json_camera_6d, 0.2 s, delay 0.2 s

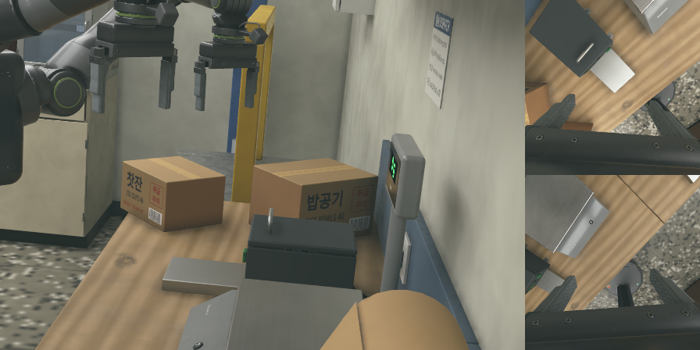R -199 -111 1339, -9 96 25, -74 11 -67, 110. L -75 -145 1760, -7 97 25, -79 10 -60, 110. Camera 701, 9 -96 -25
{"right": {"position": [-0.199, -0.111, 1.339], "rotation": [0.668, 0.244, -0.703, -0.739, 0.106, -0.666], "gripper": 0.110}, "left": {"position": [-0.075, -0.145, 1.760], "rotation": [0.605, 0.239, -0.760, -0.793, 0.095, -0.601], "gripper": 0.110}}

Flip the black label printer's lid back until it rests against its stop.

{"right": {"position": [-0.198, -0.111, 1.340], "rotation": [0.669, 0.245, -0.702, -0.738, 0.104, -0.667], "gripper": 0.110}, "left": {"position": [-0.036, -0.105, 1.794], "rotation": [0.373, 0.223, -0.901, -0.928, 0.075, -0.366], "gripper": 0.110}}
